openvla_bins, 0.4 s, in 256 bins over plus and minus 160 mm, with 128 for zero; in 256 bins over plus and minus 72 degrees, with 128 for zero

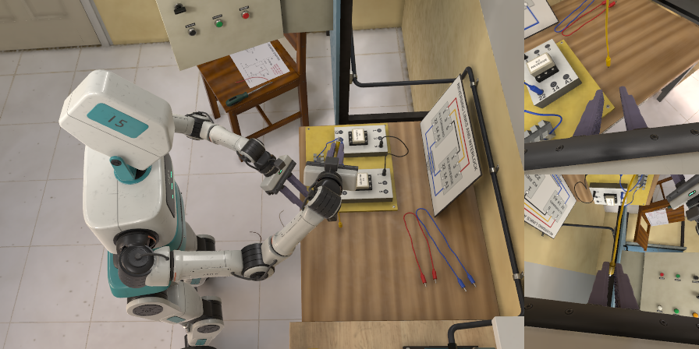R 202 -69 1523, 22 -51 83, -98 -11 19, 10. L 147 92 1854, 68 64 36, -51 76 -41, 30. Base. Camera 1708, -11 -53 -84

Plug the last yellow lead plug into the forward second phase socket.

128 130 131 128 128 128 1 123 142 131 129 128 129 60 128 128 128
